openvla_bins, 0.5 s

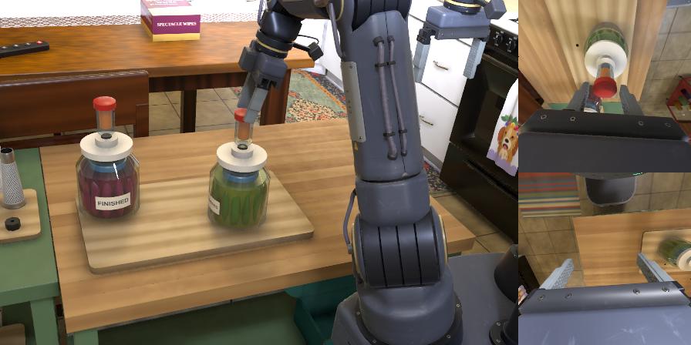R 344 -185 1086, -9 85 51, -92 13 -37, 110. L -23 -121 1114, -35 83 43, 22 52 -83, 52. Base. Camera 736, 9 -85 -51

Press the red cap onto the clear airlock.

128 128 128 128 128 128 255 139 109 98 127 128 128 214 128 128 128
